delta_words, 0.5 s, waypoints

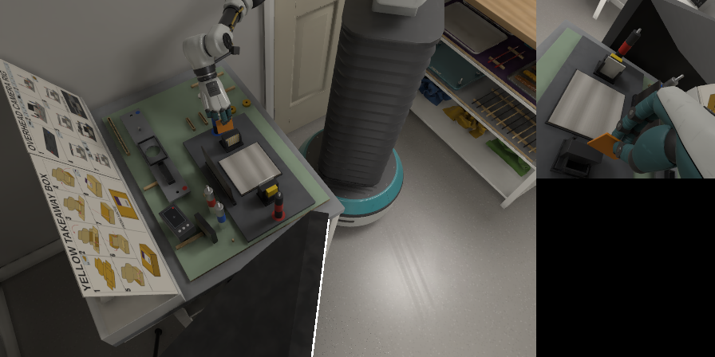R -145 972 822, 2 100 -1, 40 -2 -92, 0, tips 15 40 124, 24 52 125, 7 52 125, -10 42 56, -22 42 51. Base. Camera 1948, -1 85 53, 100 1 0

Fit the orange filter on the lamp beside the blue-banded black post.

R right 19 down 6 near 2 tipnear 2 ccw 8 tipright 1t502519492i497489496m498491495r500500500l500500500 B500500500
